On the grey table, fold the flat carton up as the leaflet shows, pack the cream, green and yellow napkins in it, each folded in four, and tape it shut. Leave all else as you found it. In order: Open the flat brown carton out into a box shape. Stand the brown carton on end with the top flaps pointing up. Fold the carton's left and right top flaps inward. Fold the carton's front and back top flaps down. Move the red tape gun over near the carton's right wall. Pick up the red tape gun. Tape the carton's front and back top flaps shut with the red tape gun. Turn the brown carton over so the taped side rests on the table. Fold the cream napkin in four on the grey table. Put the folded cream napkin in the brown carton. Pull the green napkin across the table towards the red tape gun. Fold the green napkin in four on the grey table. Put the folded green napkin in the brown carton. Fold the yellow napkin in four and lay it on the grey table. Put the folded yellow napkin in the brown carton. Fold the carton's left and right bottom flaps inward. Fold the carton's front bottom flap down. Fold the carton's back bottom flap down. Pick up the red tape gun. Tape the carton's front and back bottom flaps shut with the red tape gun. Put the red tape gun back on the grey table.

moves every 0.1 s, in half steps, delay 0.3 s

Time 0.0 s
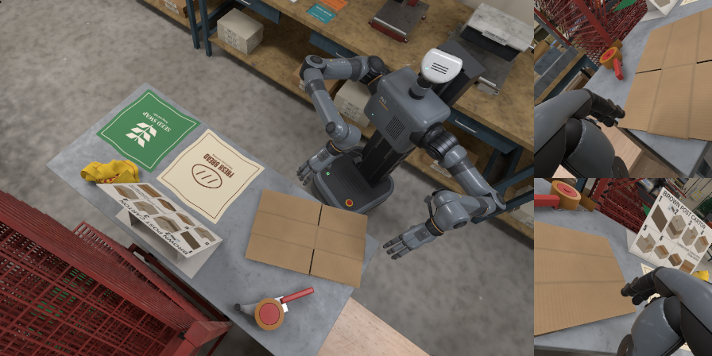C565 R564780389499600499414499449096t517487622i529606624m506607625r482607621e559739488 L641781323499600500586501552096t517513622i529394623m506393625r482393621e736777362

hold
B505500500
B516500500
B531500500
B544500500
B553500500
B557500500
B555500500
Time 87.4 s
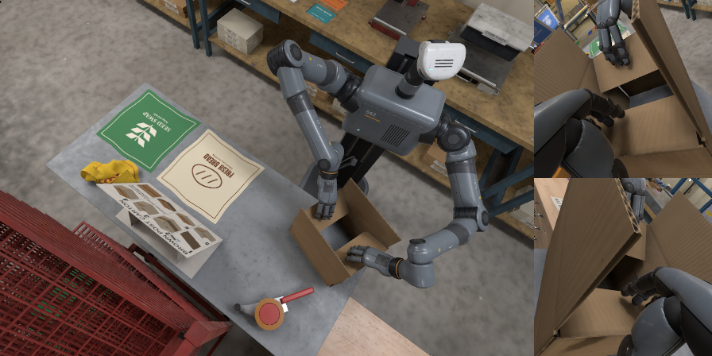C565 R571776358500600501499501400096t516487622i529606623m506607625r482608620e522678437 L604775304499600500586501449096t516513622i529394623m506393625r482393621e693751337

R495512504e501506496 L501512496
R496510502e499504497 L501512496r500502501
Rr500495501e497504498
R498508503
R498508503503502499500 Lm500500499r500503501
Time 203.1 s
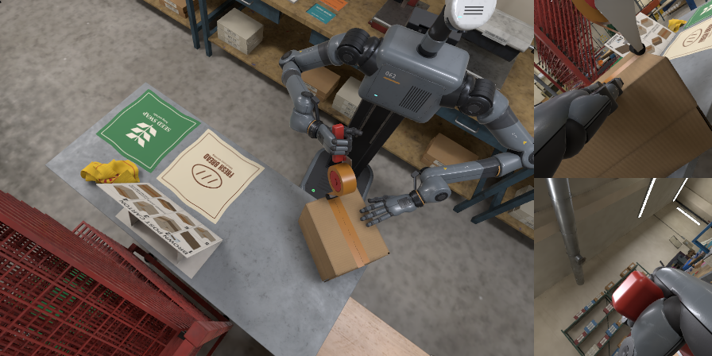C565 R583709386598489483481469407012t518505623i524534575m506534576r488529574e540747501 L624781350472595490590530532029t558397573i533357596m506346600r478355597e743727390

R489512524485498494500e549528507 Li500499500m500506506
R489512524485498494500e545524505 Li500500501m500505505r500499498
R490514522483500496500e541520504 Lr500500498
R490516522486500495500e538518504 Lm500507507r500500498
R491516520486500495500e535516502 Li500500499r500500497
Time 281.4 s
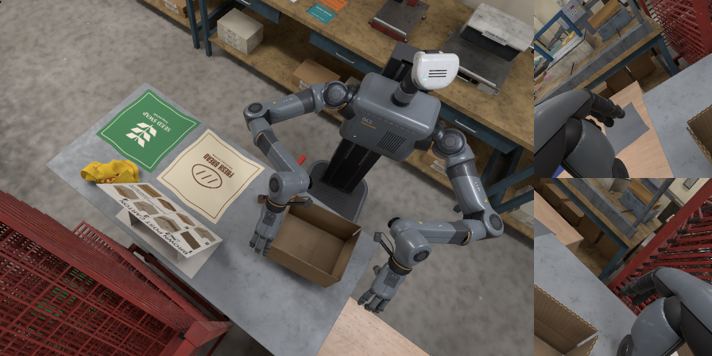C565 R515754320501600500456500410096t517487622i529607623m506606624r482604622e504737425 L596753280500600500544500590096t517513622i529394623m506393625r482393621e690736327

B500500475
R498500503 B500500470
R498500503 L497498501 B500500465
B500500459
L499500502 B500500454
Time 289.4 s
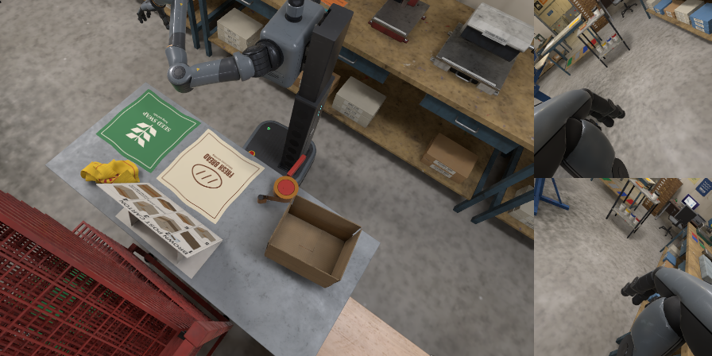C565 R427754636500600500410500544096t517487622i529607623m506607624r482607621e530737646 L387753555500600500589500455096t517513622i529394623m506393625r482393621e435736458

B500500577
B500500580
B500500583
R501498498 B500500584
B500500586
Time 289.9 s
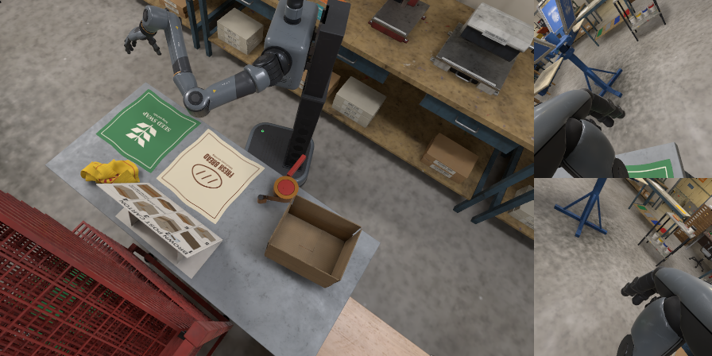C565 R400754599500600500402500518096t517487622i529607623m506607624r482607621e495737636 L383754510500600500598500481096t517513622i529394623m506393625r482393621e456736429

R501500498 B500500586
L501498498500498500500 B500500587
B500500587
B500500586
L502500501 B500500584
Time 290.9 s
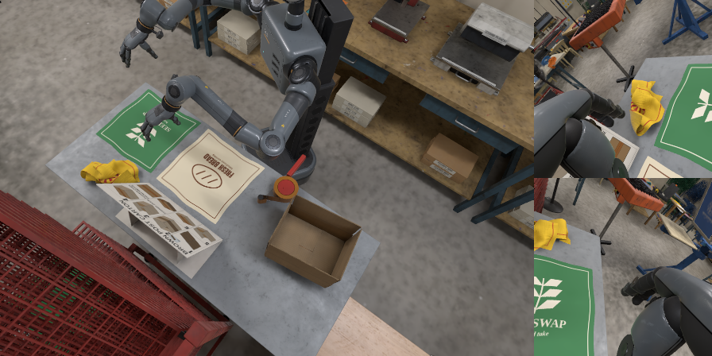C565 R381754500500600500409500459096t517487622i529607623m506607624r482607621e440737588 L417754418500600500591500541096t517513622i529394623m506393625r482393621e519736394

B500500566
B500500562
R499500502 L499498502 B500500557
B500500552
B500500546
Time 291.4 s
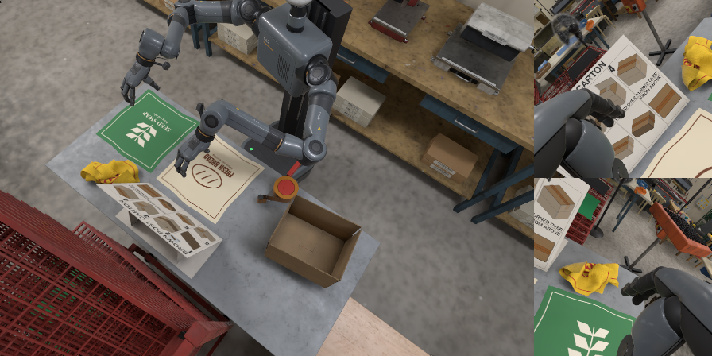C565 R394754452500600500425500434096t517487622i529607623m506607624r482607621e423737551 L453754384500600500575500566096t517513622i529394623m506393625r482393621e560736391

L499500502 B500500540
R498498503 B500500535
B500500529
L499498502500502500500 B500500523
B500500516
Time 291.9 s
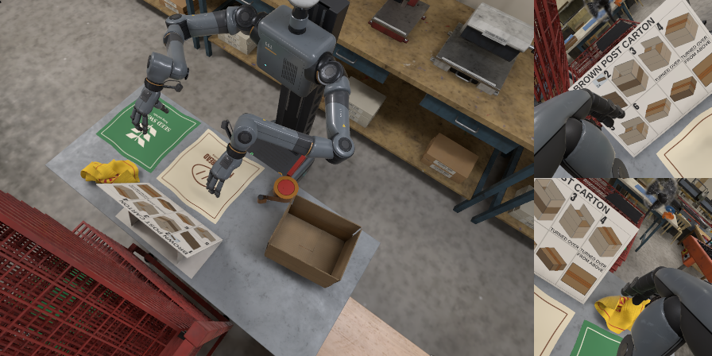C565 R408754426500600500438500422096t517487622i529607623m506607624r482607621e419737529 L478754369500600500562500578096t517513622i529394623m506393625r482393621e581736395

R499500504500502500500 L498500503 B500500509
hold
R499500502
hold
hold
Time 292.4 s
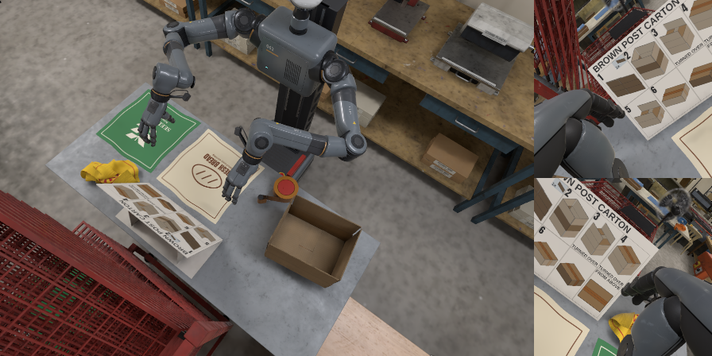C565 R414754417500600500442500418096t517487622i529607623m506607624r482607621e419737523 L488754365500600500558500582096t517513622i529394623m506393625r482393621e588736397

L501500498
hold
hold
hold
hold
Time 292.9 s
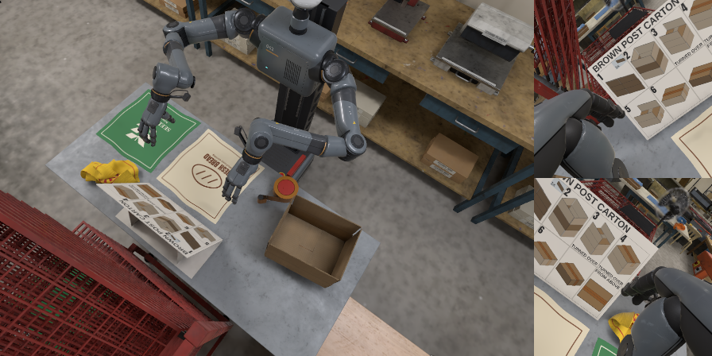C565 R414754417500600500442500419096t517487622i529607623m506607624r482607621e419737523 L487753365500600500558500582096t517513622i529394623m506393625r482393621e587736397

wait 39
R498516496t500501500i500498500m500498500r500498500 L493516500t500492502i500501501m500502500r500502500
R496536492t500507502i499493502m500492500r501492500 L487536498t500486502i499507501m500507500r501507500
R494556488t500511501i499488501m500488500r501488500 L478556497t500483501i499511501m500512500r501511500
R491566484t500515501i499486501m500488500r501488500 L472568498t500487500i499514500m500512500r501511500
R491572484t500513500i499489500m500488500r501488500 L471572497t500489500i499512500m500512500r501511500
R491570484t500512500i499489500m500488500r501488500 L471572497i499512500m500512500r501511500
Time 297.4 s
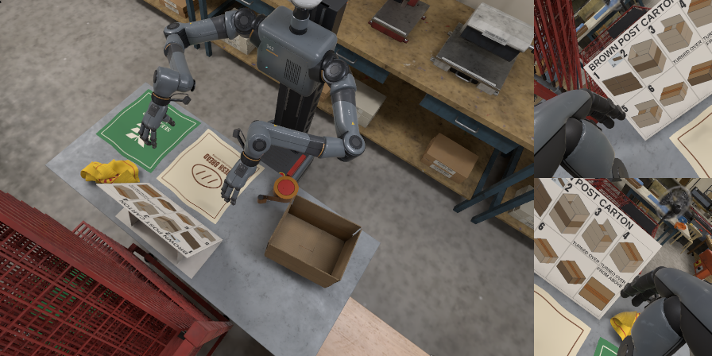C565 R413760416500600500442500418090t517493623i528599625m506600624r483599621e420740523 L484760365500600500558500582083t517500624i528401625m506400625r483400621e586739397

R492572487500502500500t500511500i499490500m500488500r501488500 L471572497t500493500i499506500m500512500r501511500
R493570485t500509500i500496500m500498500r500495500 L472570495i499505500m500505500r501509500
R491572484t500501500m500499500 L472570495499502502500i500504500m500504500r500505500
R491572484t500501500i500499500m500499500r500498500 L472572498t500493500i500505500m500501500r500503500e480522508
R491572484t501513498i499491499m500494499 L472572498t499500500i500502500m500502500
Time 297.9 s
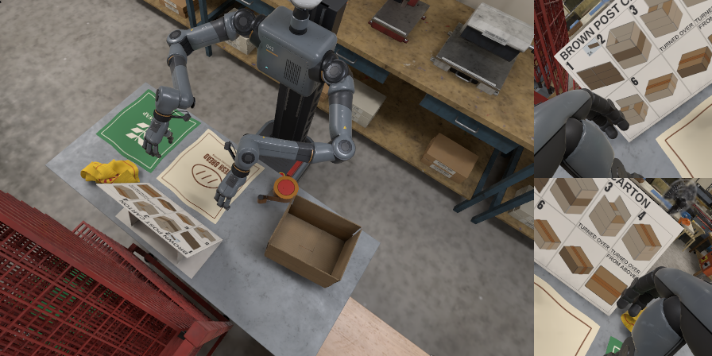C565 R411778412500600500441501419056t517511624i527582625m506583625r484583621e421747522 L477778364500600500558499582055t517488624i527416625m506417625r484416621e581746399

R491570484t500501500i500498500m500498500e511522488 L471570497t500493500i500504500m500503500
R491570484t500506500i500496500m500497500e511520488 L471572497t500503500i500499500m500501500
R491568484t499494501i500502500m500500501 L472570498i500499500
R495560487i500501500 L477558499t500504500
R494546491 L482546498
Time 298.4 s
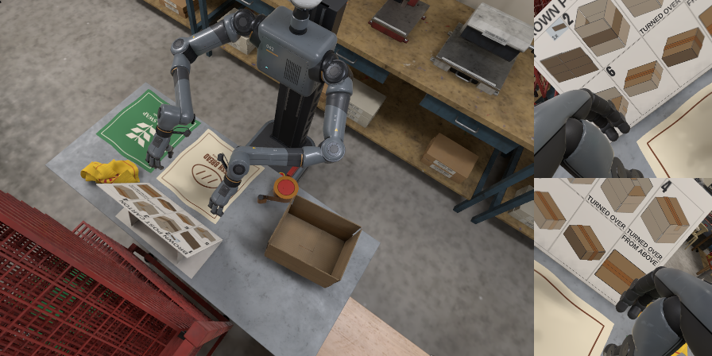C565 R408799407500600500441501419046t517517623i526579625m506580624r484580621e425755518 L468799363500600500559500581045t517483624i526422625m506420625r484420621e572754402

R497534493499502502500 L487534498500502500500
R499522494 L491524499
R499510497 L496510499
hold
hold
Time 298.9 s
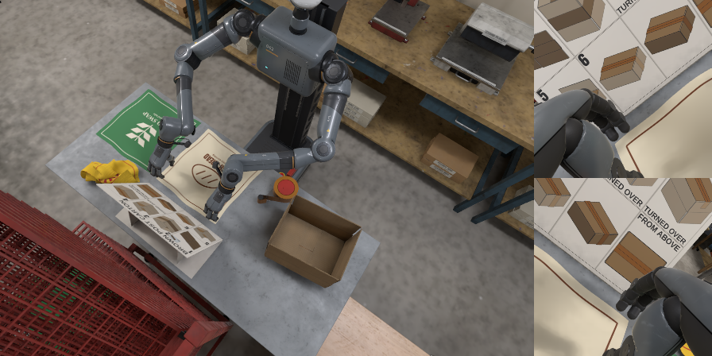C565 R407811404500600500441500419050t517514624i527579625m506580625r484580621e428760515 L463811362500600500559499580050t517486624i527420625m506420625r484420621e566759405

R502510501 L500510500
R500522500 L500522500
R500528500 L500528500
R500526500 L500524500
L502514501
hold
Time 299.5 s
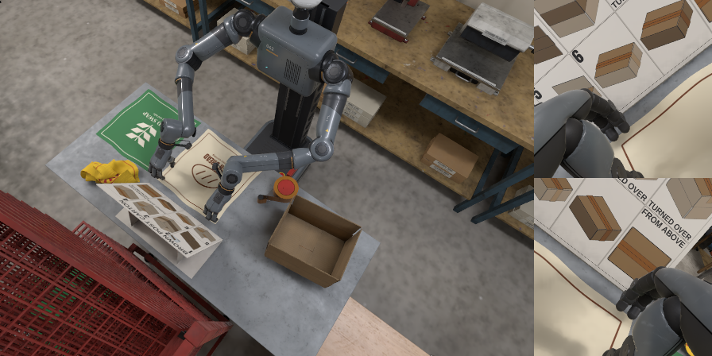C565 R407814404500600500441500419050t517514624i527579625m506580625r484580621e429761515 L463814362500600500559500581050t517486624i527420625m506420625r484420621e566760406

R502498501
L500500500
hold
R500502500 L500502500
R500506500 L500504500
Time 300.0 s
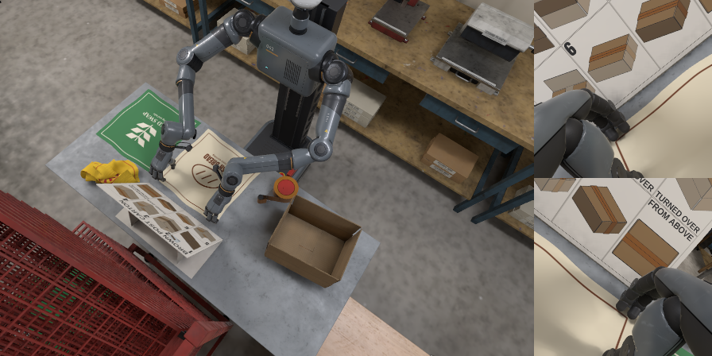C565 R407817404500600500441500419050t517514624i527579625m506580625r484580621e429762515 L463817362500600500559500581050t517486624i527420625m506420625r484420621e566761407

R500508500 L500506500
R500506500 L502508501
R500508500 L502510501
hold
R500508500 L500508500
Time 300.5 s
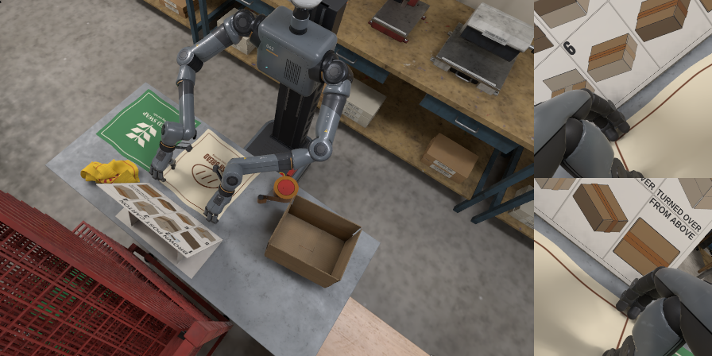C565 R407818404499600500441499419050t517514624i527579625m506580625r484580621e430762515 L463818362500600500559500580050t517486624i527420625m506420624r484420621e566761407

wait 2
Rt500505500i500495500m500495500r500495500 Lt500495500i500505500m500505500r500505500
L500510500
Ri500495500m500495500r500495500 Lt500495500r500505500
R500510500t501505500i499495500m500495500r500495500 Lt500496500i500505500m500505500r501506500
Ri499494500m500495500r500495500 Lt500496500r501506500
Rt500505500m500495500r500495500 Lt500496500i500505500m500504500r501506500
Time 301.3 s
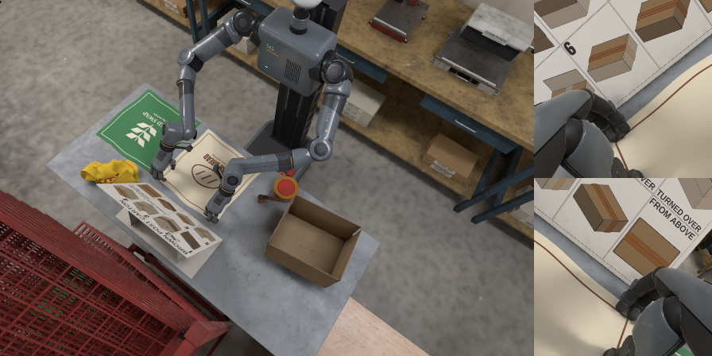C565 R407818404499600500441499419044t516516624i526576625m506576625r485576621e430763514 L463818362499600500559501580043t517483624i526423625m506424624r485424621e565762407

Rt500505500i499494500m500495500r500495500 Lt500495500i500505500m500505500r501506500
Rt500506500i499494500m500495500r500495500 Lt500495500r501506500
Rt501506500i499494500m500495500r500495500 Lt500495500i500505500m500504500r501506500
Rt501507499i499493499m500495500r500495500 Lt500494500i500505500m500505500r501506499
Rt500507499i499493499m500495500r500495500 Lt500494500r501506499
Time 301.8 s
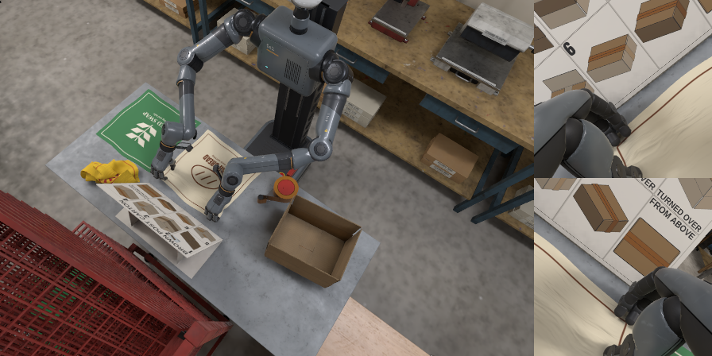C565 R407818404499600500441500419035t516519624i526570625m506570625r485569621e430763514 L463818362499600500559501580035t517480624i526427625m506429624r486432621e565762407

Rt500507500i499494500m500495500r500495500 Lt500494499i500505500m500505500r501506500
Rt500505500i500495500m500495500r500495500 Lt501493499i500505500m500505500
Rt500505500i499495500m500495500r500495500 Lt501493500i500505500m500505500r500505500
R499510502501500498500t500506500i499493500m500495500r500495500 Li500505500m500505500r501506500
Rt500506500m500495500r500495500 L503512499t500496500i500505500m500505500
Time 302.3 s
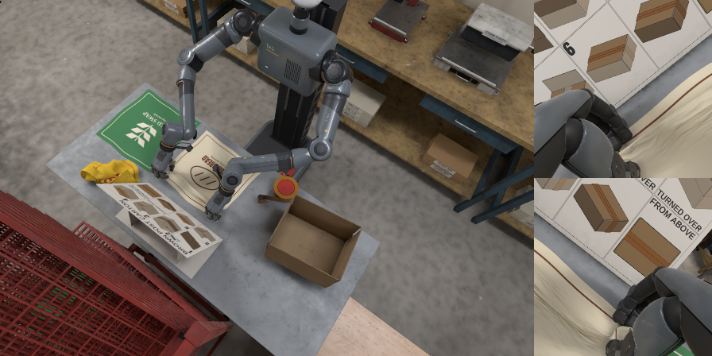C565 R407818404499600500441499419018t517527624i525561625m506561624r486561621e430763514 L463818362499600500559500580021t516473624i525434625m506437624r486442621e565761407

Rt500506500i499493499m500495500r500495500 Lt500494500i499505500m500505500r500505500
Rt500506500i499492498m500495500r500495500 Lt500494500i499506500m500505500r500505500
Rt500506500m500495500r500495500 Lt500494500i499506500m500505500
Rt500507499m500495500r500495500 L504512498t500493500i499506500m500505500
Rt501509498i500496499m500497499 Lt500493500i499507500m500505500
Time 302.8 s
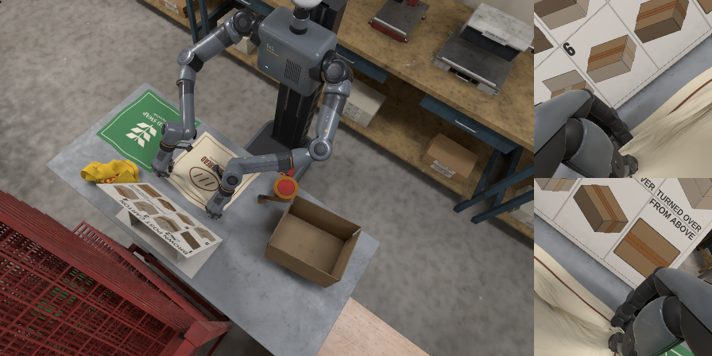C565 R407818404500600499441500419003t516534624i524552625m506553625r487553621e430763514 L463818362499600500560501580007t517466624i525441625m506445625r487450621e565761407

Rt502519493i499489496m500495497 Lt500492499i499507499m500505500
Rt504529488i499483493m500492495 L502512497t500490497m500503499
R498510499t504530487i499483492m500491495 Lt502479493i499512496m500506497
Lt503469488i499517493m500509495
L504510498t504466486i498519492m500510495
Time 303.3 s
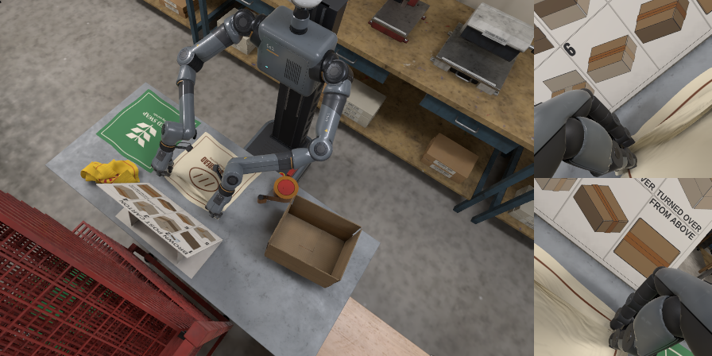C565 R407818404500600500441500419000t516535625i524551625m506551625r487548621e430762514 L463818362499600500559501580000t517463625i524445626m506449626r487453621e565761407

hold
hold
L501510498t505468486
L501512498
hold
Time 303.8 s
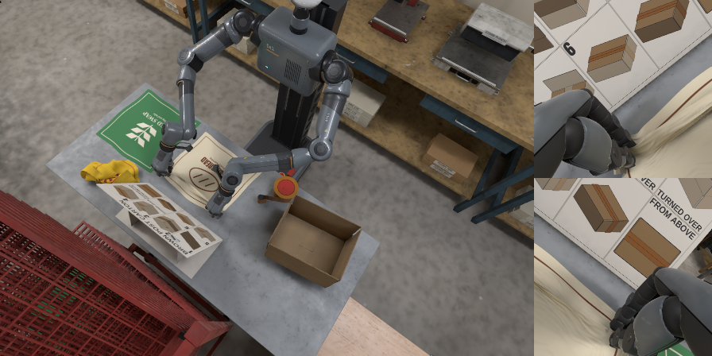C565 R407818404500600500441500419000t516536624i524551625m506551625r487548621e430762514 L463818362500600500559500580000t515461625i524448626m506449625r487453621e565761407

hold
hold
hold
hold
L501510498
hold
hold
R497510501
L502512497
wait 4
L501510498
hold
hold
R499498502499500502500 L503500499498498499500
R502486504 L506488502497498501500
R504468508496500502500 L508472506496500502500
R510454514495500504500 L513458514495500504500
R517450521491500506500 L518452520493500507500
R519454525490500508500 L519454525490500508500
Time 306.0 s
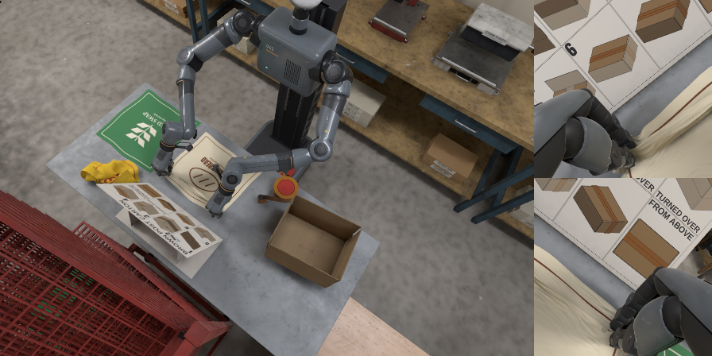C565 R407816405499600499441499419000t516536624i524551625m506552625r487548621e429762517 L464816362500600499559501581000t515461625i524448625m506449626r487453621e568761406

R521462526490500508500 L521460526490500508500
R522464528490500508500 L522464528490500508500
R526470533490500508500 L526468530490500508500e541498497
R527472535489500509500 L528472534490500508500
R530478538486500510500e499498550 L530480538486500510500
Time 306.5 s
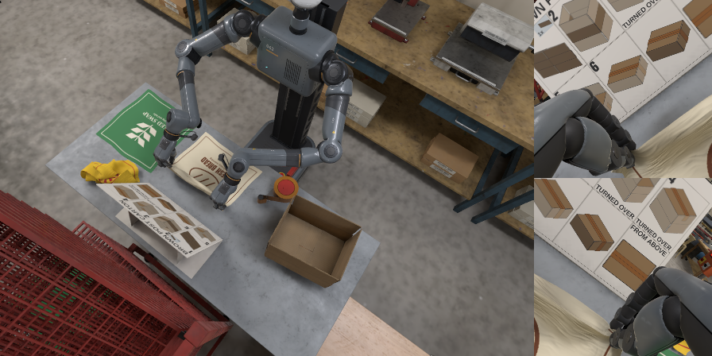C565 R411804411493599490441488420000t516536624i524551625m506552625r487548621e427761527 L468804368493599490558512580000t515461625i524449625m506449626r487453621e578762405

R532484539486500510500 L530484540485500511500
R532488542485500511500 L532488542485500511500
R530490538486500510500 L532490539486500510500
R519496522491500506500 L519496525491500506500
R507500507
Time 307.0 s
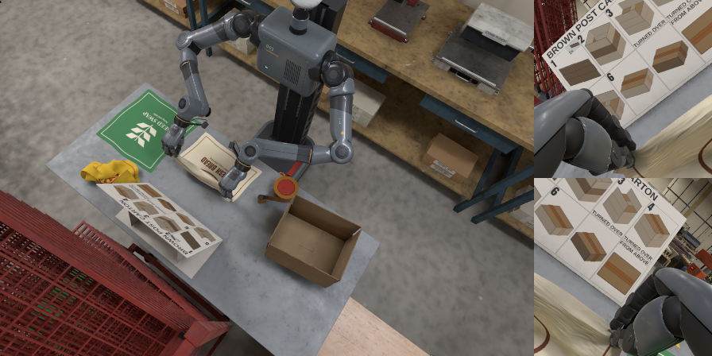C565 R419798420484596478443473422000t516536624i524550625m506552625r487548621e427762542 L476798378484596478556527578000t515461625i524449625m506449626r487453621e590764407

hold
hold
hold
L502498501
L502498501
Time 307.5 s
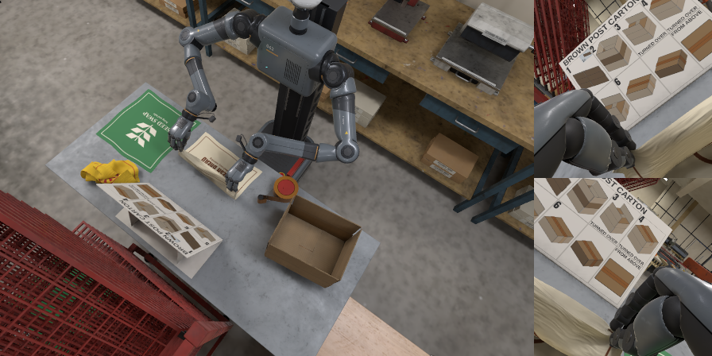C565 R422797424480594473444466424000t516536624i524550625m506552625r487548621e428763545 L479797382480594473555534576000t515461625i524449625m506449626r487453621e593765408

L500498500
hold
hold
hold
hold
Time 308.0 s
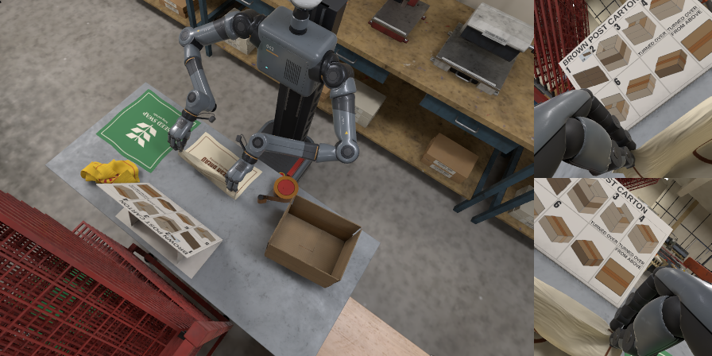C565 R422797424480594473444466424000t516536624i524550625m506552625r487548621e428763545 L479797382480594473555534576000t515461625i524449625m506449626r487453621e593765408

R508502510 L508502510
R515506520499500502500 L516506519499500502500
R523508530498500503500 L526510530e524502507
R527512535496500502500 L531512536496500502500e528502509
R530516538 L530516538496500502500
R530520538498500503500 L528520537496500502500
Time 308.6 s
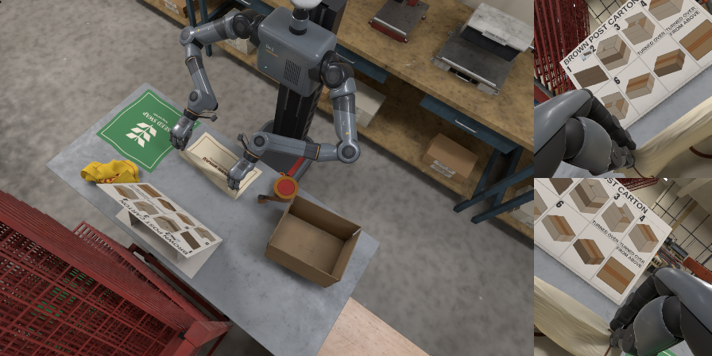C565 R425798428479594472445465424000t516536624i524550625m506552625r487548621e429763549 L482798386480594472555534576000t515461625i524449625m506449626r487453621e596766410

R529522535498500503500e513504533 L529522535
R528526534496500502500e513502531 L529526535496500502500
R526528533 L526528533
R524530531497500501500 L524532531499500502500
R522536528 L522536528499500502500
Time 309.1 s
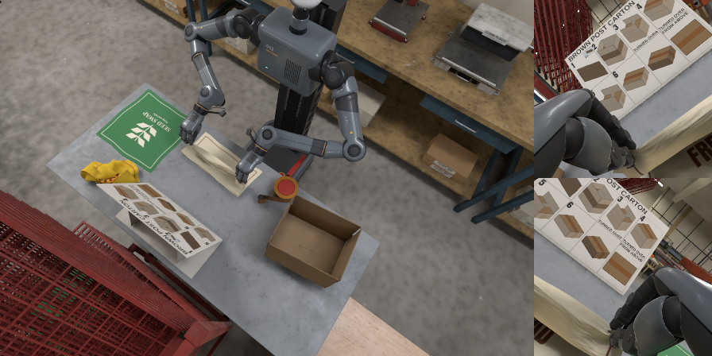C565 R433803437477592469446461426000t516536624i524550625m506552625r487548621e433765558 L490803395478592469554539575000t515461625i524449625m506449626r487453621e604768414

R519538525499500502500 L519538525
R514534519 L515534520499500502500e511506512
R510528514 L510528514
R506522509 L507522507
R504518505 L504516505
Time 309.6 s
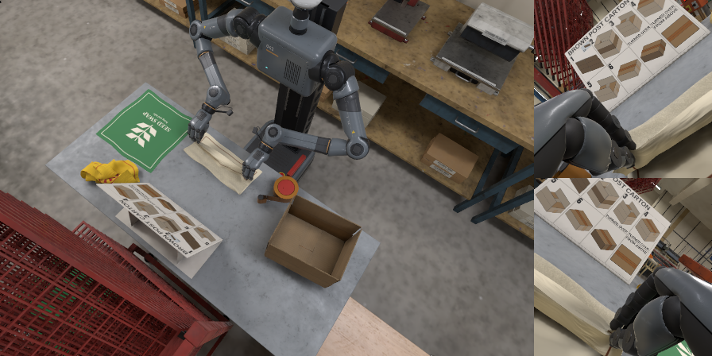C565 R438812445476591467446459426000t516536624i524550625m506552625r487548621e438767565 L495812403476591467553540574000t515461625i524449625m506449626r487453621e609772419

hold
L502506501
hold
hold
hold
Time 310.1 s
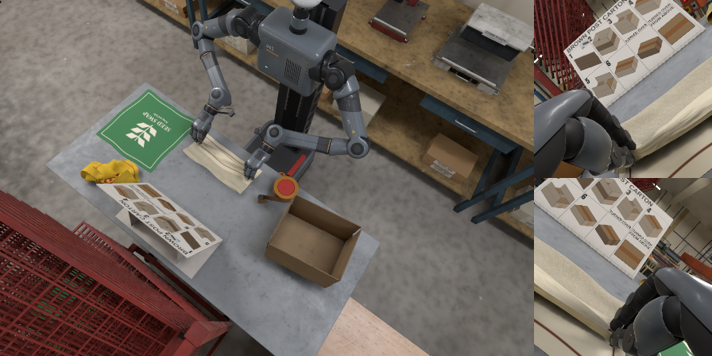C565 R439816446476591467446460426000t516536624i524550625m506552625r487548621e439769566 L496815404476591467553541574000t515461625i524449625m506449626r487453621e610772420

hold
R498502499
R497502498
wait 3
L500500500
hold
hold
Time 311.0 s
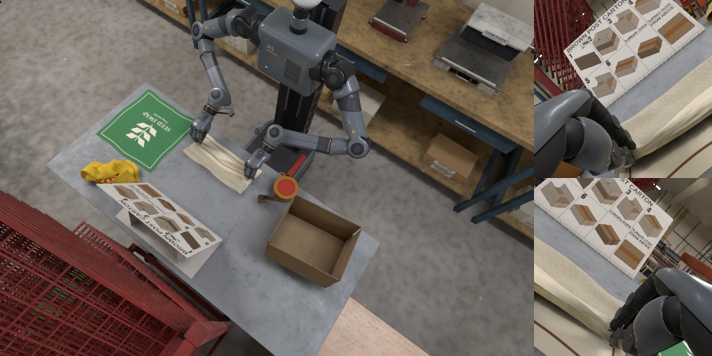C565 R439816446476591467446460426000t516536624i524550625m506552625r487548621e439769566 L496815404476591467553541574000t515461625i524449625m506449626r487453621e610772420

hold
hold
L500500500
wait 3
Ri499484493m500490495
Rt503520492i499492496m500497497r499506501 Lt504479491i499508496m500503497r499493501
Rt501499498i501511501m500512500r499516501 Lt502502498i501489501m500487499r499484501
Rt500482500i502523501m500525501r498526500 Lt502520499i502477500m500473501r498474501
Rt500478500i502525500m500520500r498524499 Lt502525499i502478500m500478500r498480500
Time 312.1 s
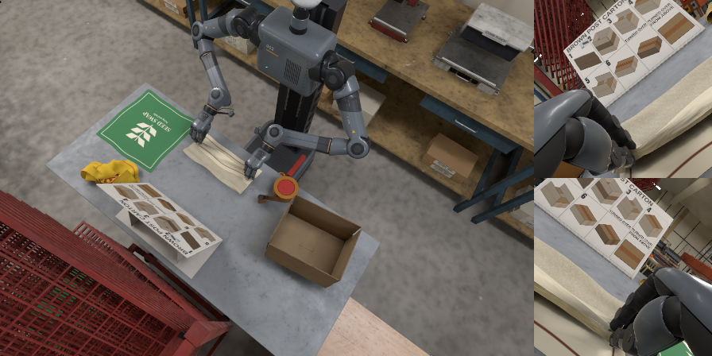C565 R439816446476591467446460426000t516536624i524550625m506552625r487548621e439769566 L496815404476591467553540574000t515461625i524449625m506449626r487453621e610772420

Ri502519499m500514499 Li502482499m500486499r499490499
Rt500492500i501508499 Lt500509500i501492499m500495499r499493499
Rt500494500
hold
Rt500495500
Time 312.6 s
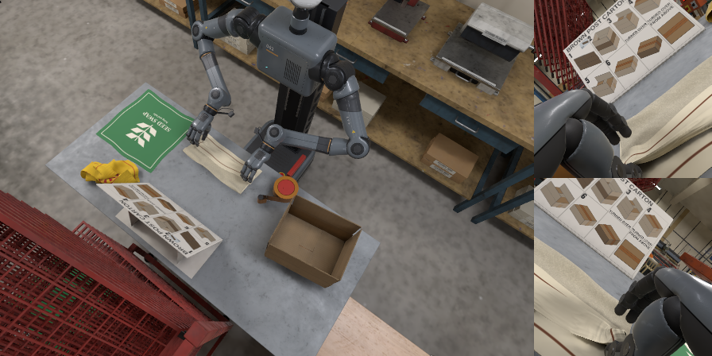C565 R439816446476591467446460426041t517519623i526577625m506576625r485577621e439768566 L496815404476591467553540574042t517483623i526424625m506424625r485427622e610772420

Rt500495500
R500500500t500495500 L498502499
Rt500495501 L499504497t499500500
R500498500t500495501 L499502497
R500496500 L499500497
R500496500 L500498500
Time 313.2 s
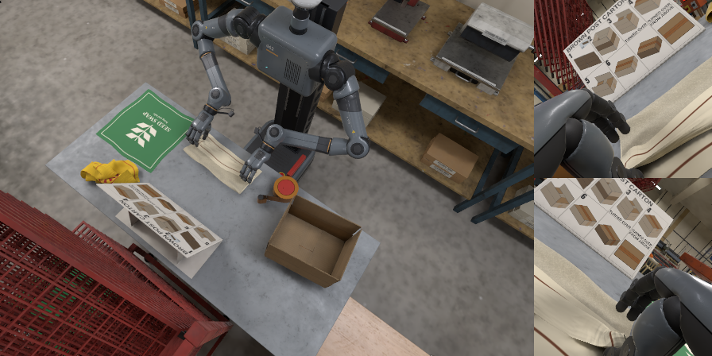C565 R439816446476591467446460426046t517516623i526578625m506577624r485578621e439768566 L496815404476591467553540574045t517484624i526422625m506422625r485423622e610772420

R500496500t500499500 L500496500
R500494500t500502500 L500494500
Rt500503500 L500494500
R500494500t500503500 L500494500
hold
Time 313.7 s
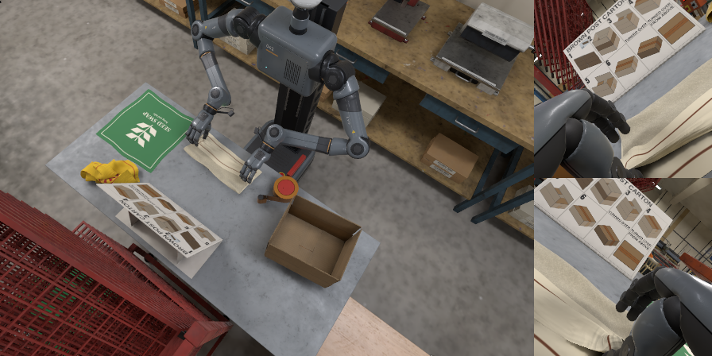C565 R439814446476592468446460426049t517513624i526578625m506577624r485578621e439768566 L496814404476591467553540574045t516484624i526422625m506422625r485423622e610772420

R500496500 L500496500
R500496500 L500496500
R500496500 L500496500
hold
hold
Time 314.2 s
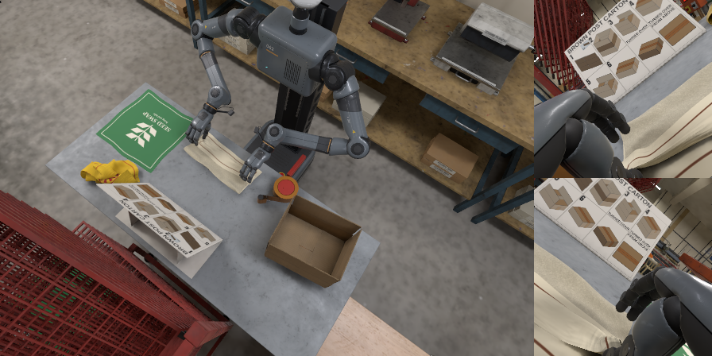C565 R439813446476591467446460426046t517515624i526578625m506577624r485578621e439768566 L496813404476591467553540574045t516484624i526422625m506422625r485423622e610772420

hold
hold
hold
L498502499
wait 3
R507498497505500496500 L498498503506500495500
R512496494511500491500 L494498508512500489500
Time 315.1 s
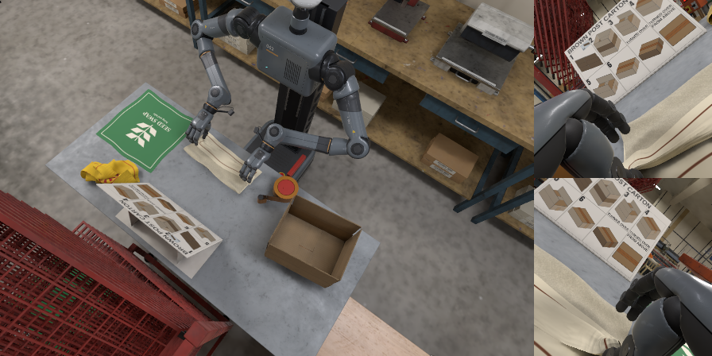C565 R439813446476591467446460426046t517515624i526578625m506577624r485578621e439767566 L496813404476591467553540574045t516484624i526422625m506422625r485423622e609772420

R516496491519500486500 L489498512517500485500
R518498491523500484500 L487498515523500484500
R520498492524500483500 L488496514524500483500
R517498493525500481500 L489496512524500483500e466494482
R516500494525500481500 L492500512524500483500e466492482
